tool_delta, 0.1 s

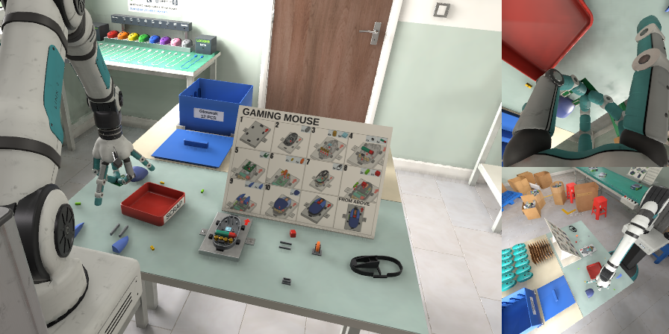R -339 611 934, 2 100 3, -87 0 49, 7, tips 0 -11 133, 101 -33 139, 7 10 133, -7 9 133, -102 -33 138. Base. Camera 659, 3 50 87, 100 -7 0

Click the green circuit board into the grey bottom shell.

R496450478500500496493t500507495i496501502m495493494r505495495l501500500 B500500500
